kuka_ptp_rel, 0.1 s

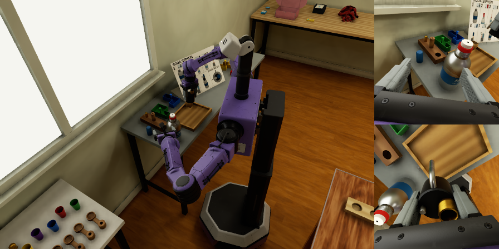R joints 117 71 73 131 -44 -105 -48, 385 -230 232, 2 7 -100, -65 -76 -6, 58. L joints 88 74 72 135 37 10 33, 452 78 205, 50 -79 -36, -85 -53 -2, 94. Torso joints 767. Base. Camera -34 1070 1253, 24 -69 -68, -96 -29 -5

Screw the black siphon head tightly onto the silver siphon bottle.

R: PTP_REL {A1 0.55, A2 -4.59, A3 1.01, A4 -1.70, A5 1.85, A6 0.17, A7 -1.66}
R: GRIP(47.9)
L: PTP_REL {A1 -6.10, A2 -2.17, A3 3.34, A4 -0.70, A5 -5.10, A6 0.96, A7 1.66}
